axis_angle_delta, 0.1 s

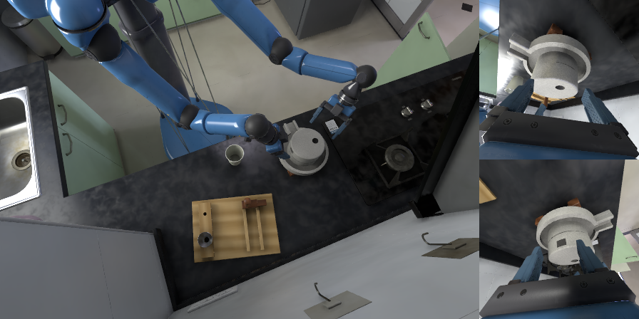R 653 48 165, 36 39 -85, -75 66 -1, 66. L 707 217 173, 4 -59 -81, 100 6 1, 94. Base. Camera 781 -317 1036, -23 23 -95, 70 71 0

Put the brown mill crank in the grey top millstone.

right position: -0.5 -5.3 -0.2; rotation: -0.03 0.03 -1.00 6.4; gripper: 6.0
left position: -1.0 1.3 1.5; rotation: 0.07 -0.14 0.99 9.8
base: 0.0 0.0 0.0
